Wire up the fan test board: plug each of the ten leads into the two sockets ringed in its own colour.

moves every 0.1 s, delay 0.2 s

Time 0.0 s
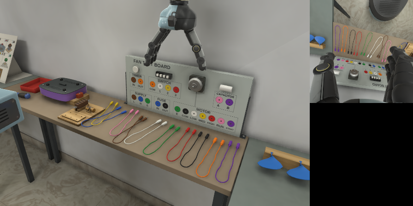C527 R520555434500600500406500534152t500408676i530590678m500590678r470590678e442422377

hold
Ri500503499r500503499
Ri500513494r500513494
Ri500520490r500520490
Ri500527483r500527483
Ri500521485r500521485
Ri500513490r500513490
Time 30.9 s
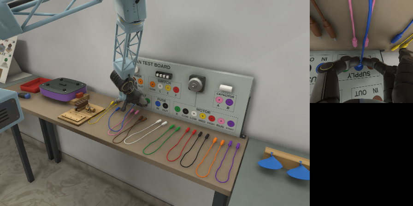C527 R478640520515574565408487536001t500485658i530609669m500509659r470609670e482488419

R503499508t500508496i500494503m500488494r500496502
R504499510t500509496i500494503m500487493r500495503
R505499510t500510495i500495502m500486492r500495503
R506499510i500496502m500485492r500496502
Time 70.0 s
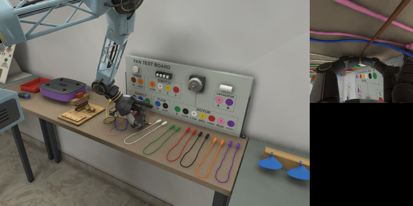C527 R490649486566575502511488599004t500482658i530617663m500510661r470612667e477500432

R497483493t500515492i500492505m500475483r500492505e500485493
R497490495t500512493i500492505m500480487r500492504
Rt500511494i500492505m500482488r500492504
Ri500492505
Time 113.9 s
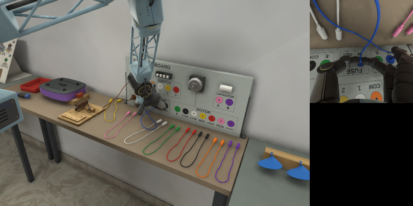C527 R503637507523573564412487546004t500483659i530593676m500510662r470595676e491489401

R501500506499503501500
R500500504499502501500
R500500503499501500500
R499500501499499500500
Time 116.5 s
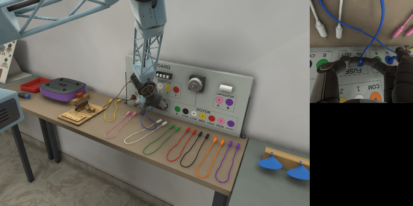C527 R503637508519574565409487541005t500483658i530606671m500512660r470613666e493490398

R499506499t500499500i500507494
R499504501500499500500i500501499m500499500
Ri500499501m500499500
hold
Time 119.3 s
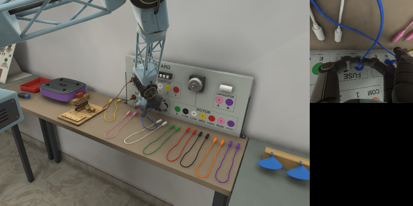C527 R503640509515574565408486537000t500487656i530598675m500508658r470599675e495493398

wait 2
R503499509t500507497i500503499m500487494r500502499
R502499507t500500499i500514493m500497498r500514492
R501499506t500492502i500517491m500509502r500522487
R501498504t500490503i500520487m500513503r500521486
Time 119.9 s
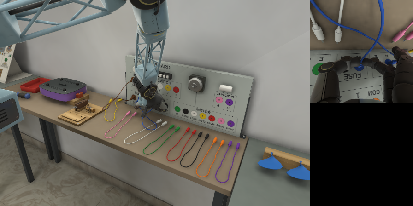C527 R503640509516574566408486537000t500487655i530597675m500509658r470596676e495494398

R500498501t500490504i500516489m500514503r500515489
R498499498t500492502i500512490m500507501r500510492
R498498495t500496501i500507494m500502500
R497495493t500499500
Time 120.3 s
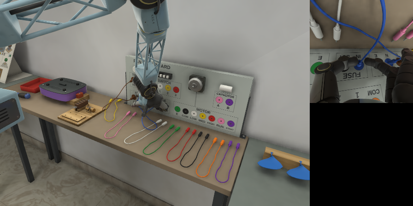C527 R503640510515574566408487536018t500478658i530618663m500520660r470619662e495493398

R496490489499500500500t500501500
R495487486498500499500
R497484481494500498500
R498483475490499497500e474456515
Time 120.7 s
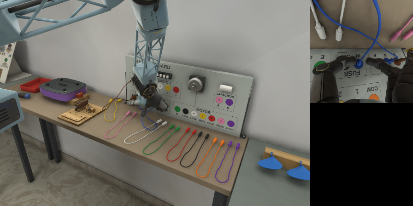C527 R502638507515574565408487536024t500475658i530624657m500522660r470625657e494490397

R500480470485499496500e462447524
R501479464482500495500e453444531
R502479458483501496500
R503483453486502497500
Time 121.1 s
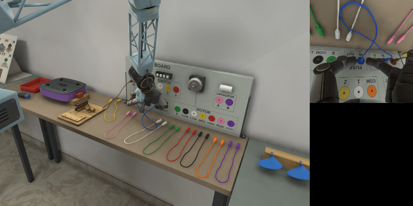C527 R502631496518581556407495537023t500476658i530625657m500522660r470625657e485474401

R507493457494503499500
R509502467502503502500e514500471
R511508472506503503500
R511507475507502503500
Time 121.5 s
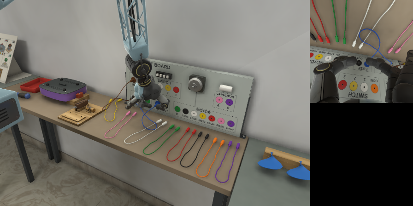C527 R503625479523588541408506538023t500476658i530625657m500522660r470625657e472458405

R515507478509502503500e533521448
R523508481510503503500e533527445
R528510483511504503500e532532442
R532511491512504504500e531539444
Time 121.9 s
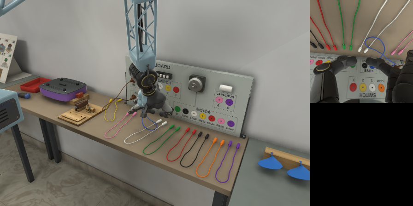C527 R509628468521584550409497542023t500476658i530625657m500522660r470625657e487467382

R539512504513504504500e531550447
R539512516510504503500e525548464
R530510522507503501500e516537485
R516504520
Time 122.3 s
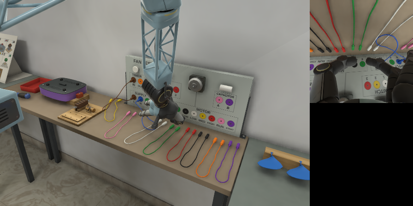C527 R521631466520577560412487546023t500476658i530625657m500522660r470625657e497479366

hold
hold
hold
R500502500
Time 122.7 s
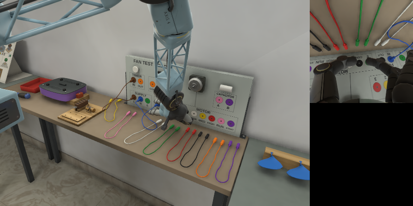C527 R529634473520574564414483547023t500476658i530625657m500522660r470625657e501489363

R500512501
R500522501500499500500
R500528501
R500528501
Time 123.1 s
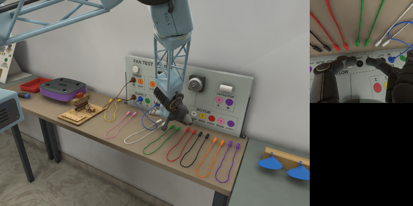C527 R530636473521574564414483547023t500476658i530625657m500522660r470625657e501490363

R500523501
R499518501
R500514500
R500512500
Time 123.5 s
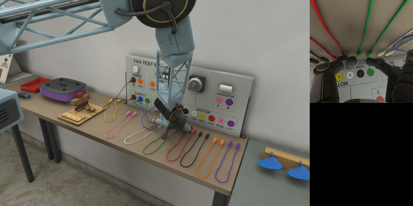C527 R530647474520574565413483546023t500476658i530625657m500522660r470625657e504500365

R499509499
Rt500502501m500497500
R498507500t500503501m500495500
Rm500495500
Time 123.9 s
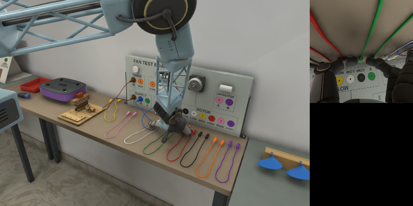C527 R530650474521573564413484547021t500478657i530625657m500522660r470625657e504502366

Rt500503501m500495500
Rm500495500
Rt500503501m500495500
Rt500503501m500495500
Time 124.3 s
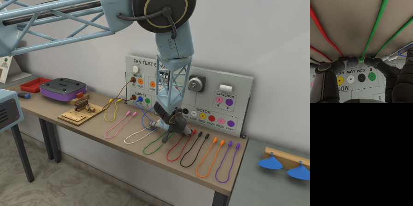C527 R531650473522574564413485547013t500480657i530625657m500517660r470625657e504502367

Rt500503501m500501500
Rt500503501
Rt500505498i500497503m500489494r500498502
Rt500512494i500493506m500476486r500495505
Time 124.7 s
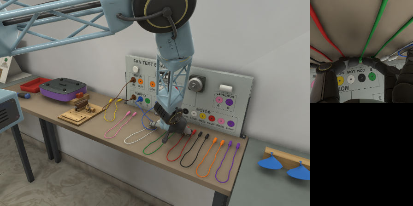C527 R531650473521574564413485547007t500482657i530625657m500512660r470625657e504502367

Rt500517489m500469478r500491507
R496503501t500518489i500492506r500492507
R497498501t500519489i500492506m500469478r500492506e502505488
R496491499t500519488i500492506m500469477r500492506e500497489
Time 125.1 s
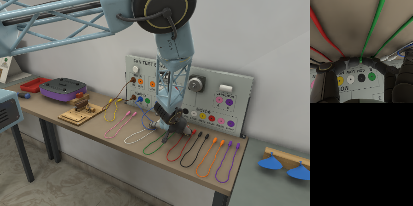C527 R530650473521574564413484547005t500483657i530621660m500511660r470618663e504502366

R496485495501500501500t500520487i500492506m500469476r500492505e498489489
R496481493t500520488i500492505m500470478r500492505
R496481492t500517490i500492505m500474482r500492505
R497486494t500513493i500492505m500479487r500492505
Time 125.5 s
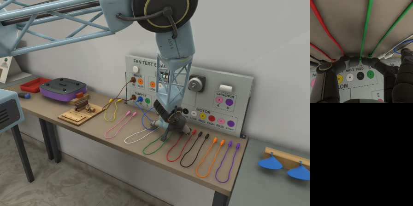C527 R529647473520574565413483546004t500483658i530613666m500510661r470610669e504500364

R498493498t500510494i500492505m500483490r500493504
Ri500492505r500497501
Ri500494503
Ri500497501r500499500
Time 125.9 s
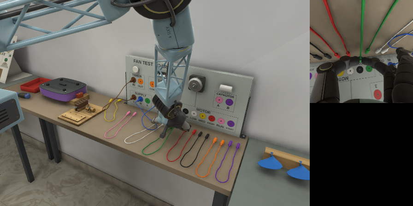C527 R528641470520574565413483546004t500483659i530603673m500510661r470600675e503495361

R500492501501501499500r500497501
R500479503503502497500i500498500
R500464506506503494500
R500452508507503492500i500498501r500498501e490471496
